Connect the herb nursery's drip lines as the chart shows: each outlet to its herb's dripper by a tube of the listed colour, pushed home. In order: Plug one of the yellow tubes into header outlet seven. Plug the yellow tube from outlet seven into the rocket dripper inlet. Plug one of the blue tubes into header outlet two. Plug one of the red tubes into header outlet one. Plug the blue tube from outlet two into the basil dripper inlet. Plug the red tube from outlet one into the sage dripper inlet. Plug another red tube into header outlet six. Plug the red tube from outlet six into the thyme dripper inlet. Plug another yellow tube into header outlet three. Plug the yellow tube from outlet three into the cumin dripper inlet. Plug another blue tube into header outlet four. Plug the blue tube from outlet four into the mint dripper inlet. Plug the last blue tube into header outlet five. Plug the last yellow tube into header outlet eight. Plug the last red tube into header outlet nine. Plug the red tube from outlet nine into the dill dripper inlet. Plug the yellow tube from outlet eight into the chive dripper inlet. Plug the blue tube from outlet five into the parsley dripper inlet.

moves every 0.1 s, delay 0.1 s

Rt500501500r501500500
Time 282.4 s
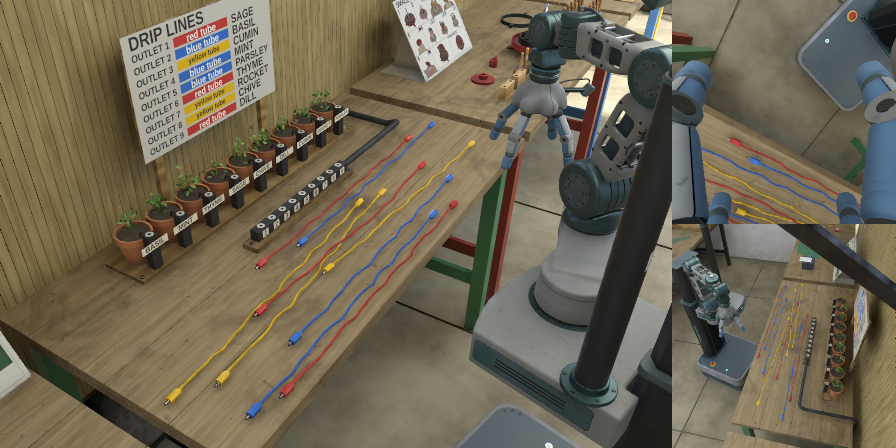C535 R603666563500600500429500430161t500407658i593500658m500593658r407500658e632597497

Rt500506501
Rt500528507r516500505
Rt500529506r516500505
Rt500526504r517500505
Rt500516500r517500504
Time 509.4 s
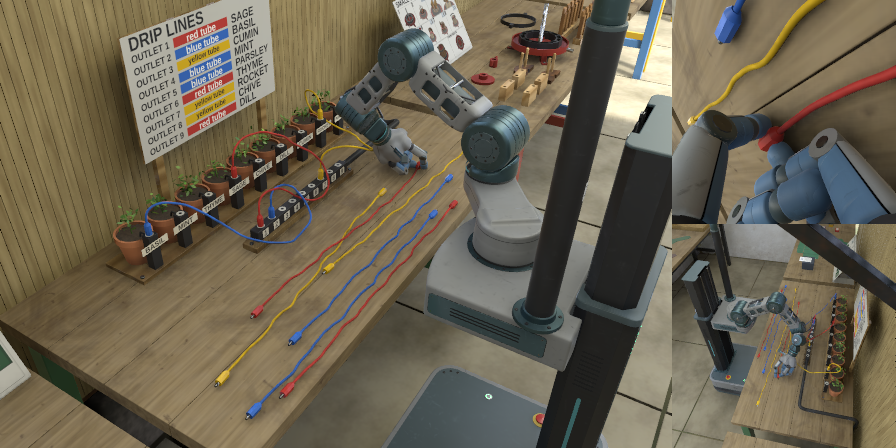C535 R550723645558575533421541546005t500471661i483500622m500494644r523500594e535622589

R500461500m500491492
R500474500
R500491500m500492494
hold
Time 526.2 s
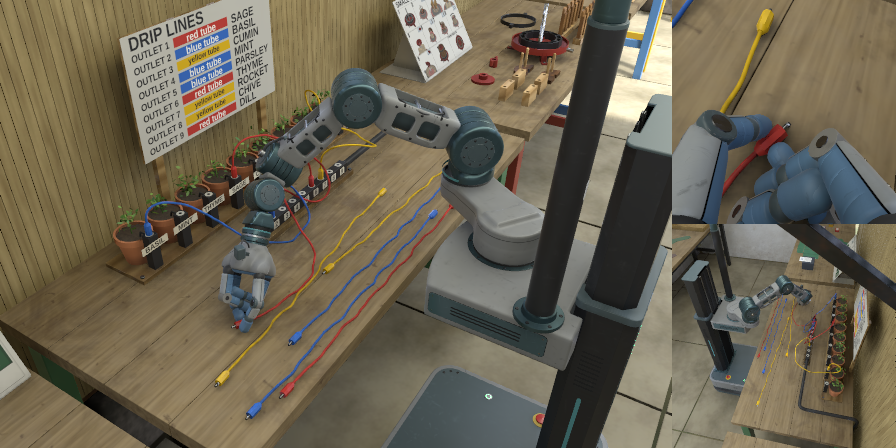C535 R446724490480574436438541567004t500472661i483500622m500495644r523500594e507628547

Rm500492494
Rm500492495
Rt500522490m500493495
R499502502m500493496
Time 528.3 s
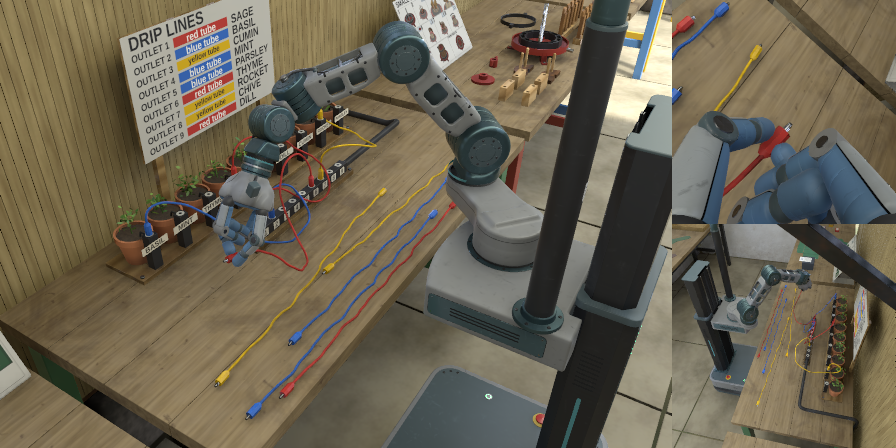C535 R445683497466580451420504560004t500475660i483500623m500498647r523500594e529604547

R500484516520487516500e524492497
R501489517521487516500
R502493517522487515500
R503496517523487514500
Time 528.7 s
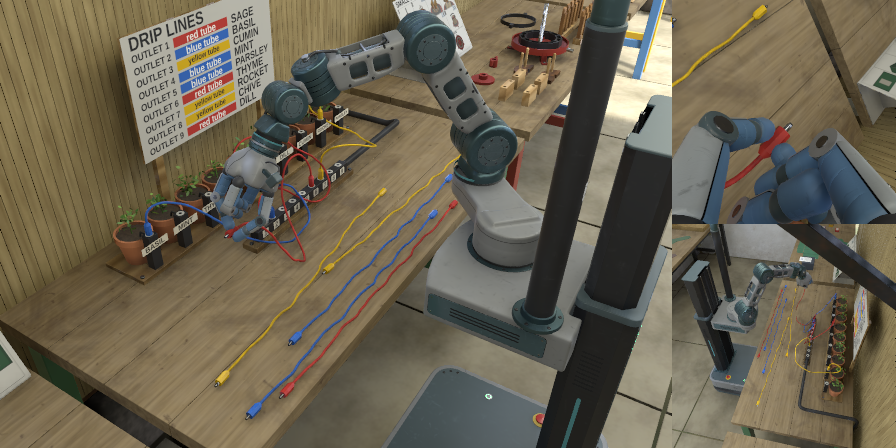C535 R445674504455582466414469540004t500475659i483500623m500498647r523500594e540599546

R503498518524487512500
R504499519524488512500
R504501519525488511500
R506501519526488509500
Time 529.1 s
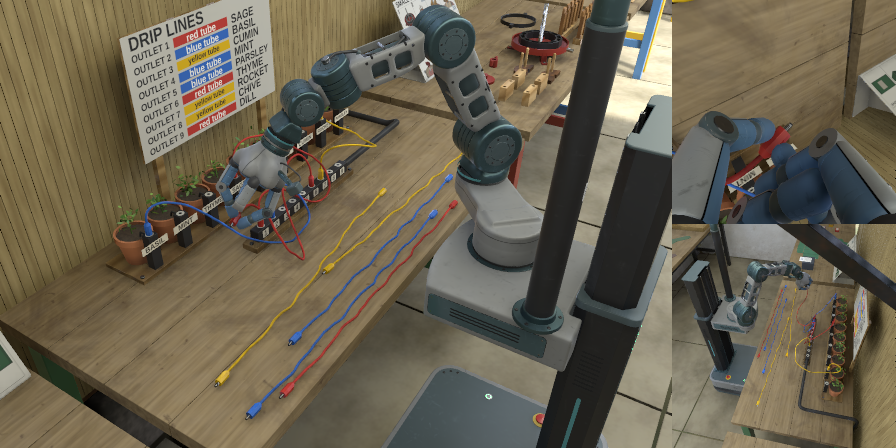C535 R446673512444581484418444508004t500475659i483500623m500498647r523500594e547596544

R506501519526488508500
R507501519526488507500
R508501520527489505500
R509502519528490504500
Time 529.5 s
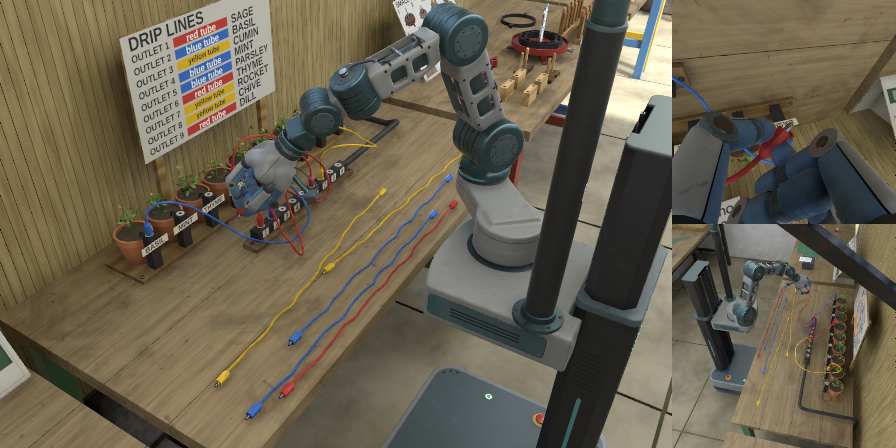C535 R448673521435576502427438471004t500476659i483500623m500498647r523500594e552595542

R510503519528490503500
R511503518528490502500
R511502518528491501500
R512502518528492500500
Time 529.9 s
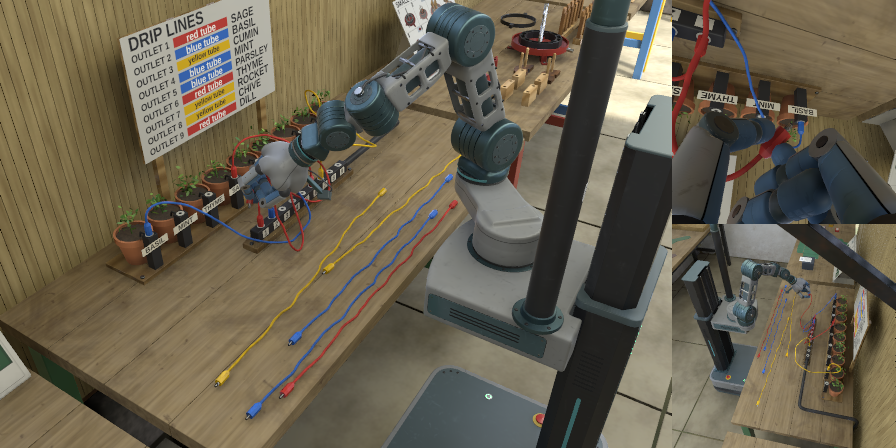C535 R452673530430568520437453438004t500476659i483500623m500499647r523500594e554594540

R514501519528493499500
R514500519529493498500e499506487
R509500521529494497500
R500502525526495497500
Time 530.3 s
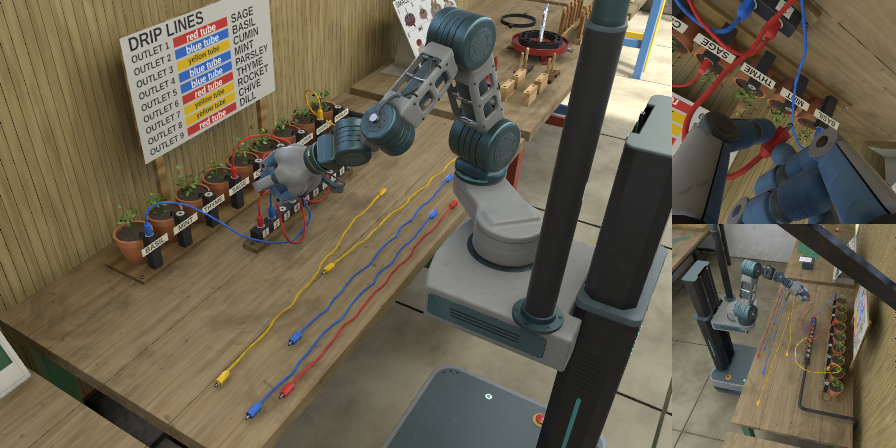C535 R457673538427557537446484418004t500476659i483500623m500499647r523500594e554595536

R482504527517497498500
R467505529
R459505528502500500500
R457506528
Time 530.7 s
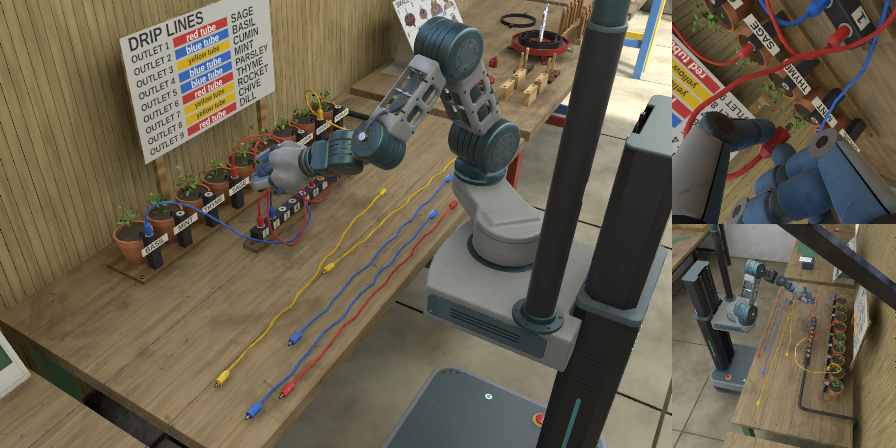C535 R451674549426548547450508414004t500476659i483500623m500499647r523500594e546599534

R457506527
R458505527
R464504522
R472503517
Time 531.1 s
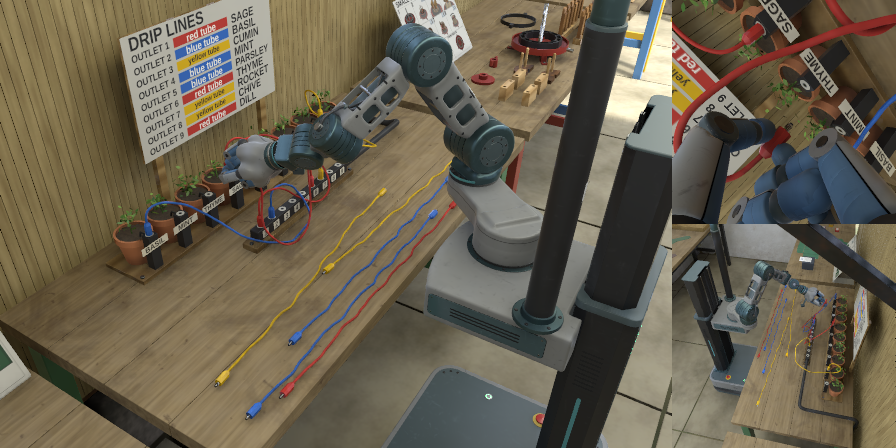C535 R433677561426548548450509414004t500476659i483500623m500499648r523500594e534603537

R484501509
hold
R499499500
hold
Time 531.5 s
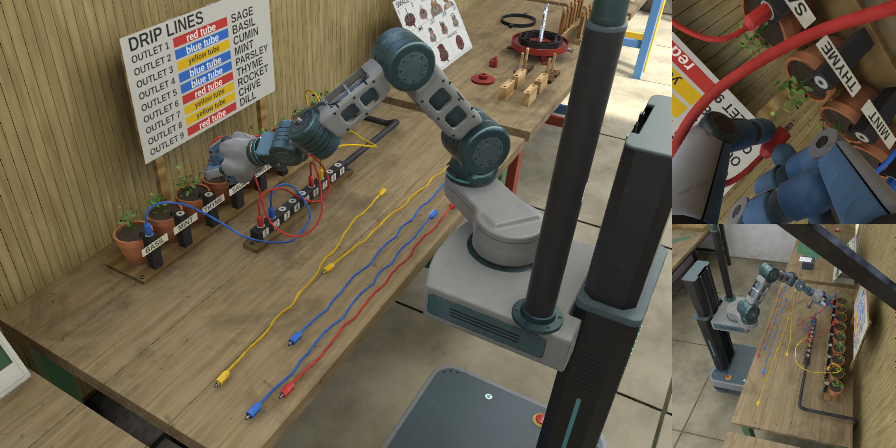C535 R426678566426548548450509414004t500476659i483500623m500499648r523500594e528605539

hold
hold
hold
hold
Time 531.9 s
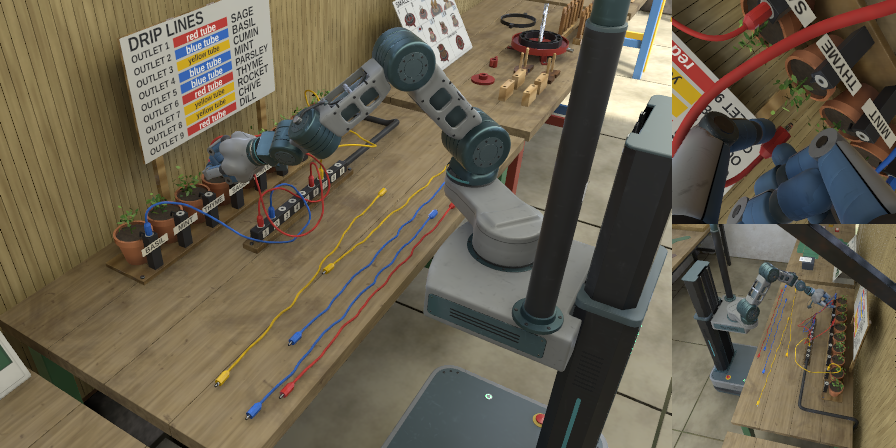C535 R426677566426548548450508414004t500476659i483500623m500499648r523500594e529605539

hold
R496510503e495508502
R491520507499500501500
R488525509
R489522507
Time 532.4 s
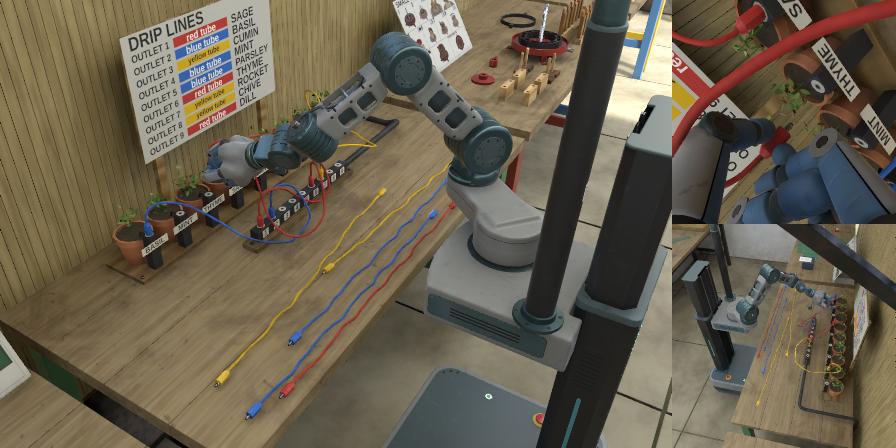C535 R424682567426548547450508414004t500476659i483500623m500499648r523500594e526608539

R494513504
hold
R500500500
hold
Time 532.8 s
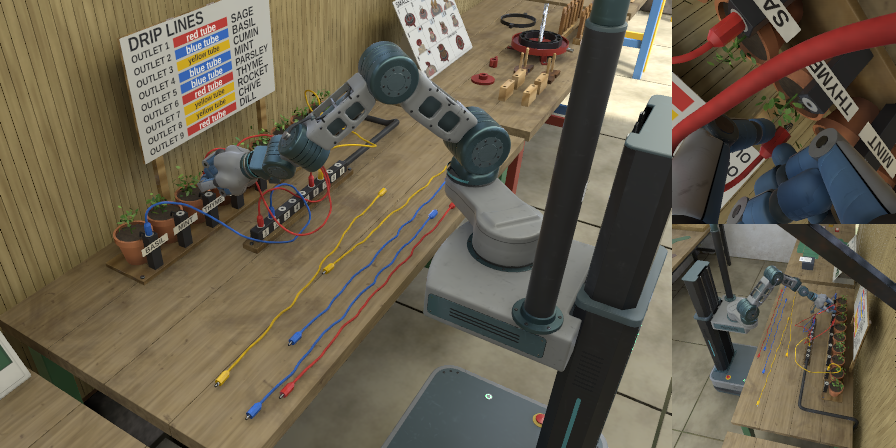C535 R421688569426547547450507414004t500476659i483500623m500499648r523500594e522612540

hold
hold
R501508500
R501515500
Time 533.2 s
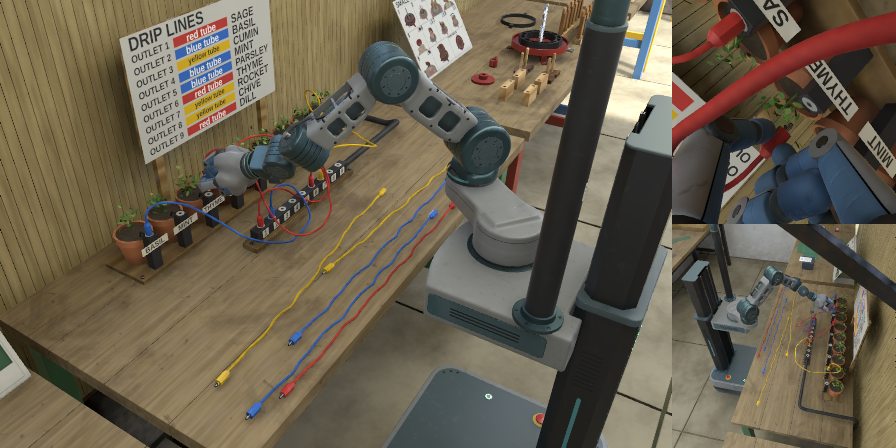C535 R421688569426547547450507414004t500476659i483500623m500499648r523500594e522612540

R500514500
R500508500500501500500
R501505500
R500504499
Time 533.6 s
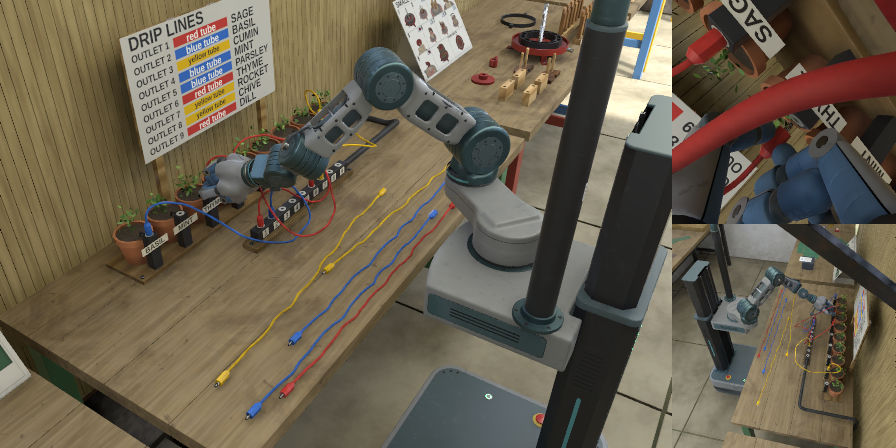C535 R421693569426547548449507414004t500476659i483500623m500499648r523500594e519615539

R500504500
R500503500
R500503500
R500503500
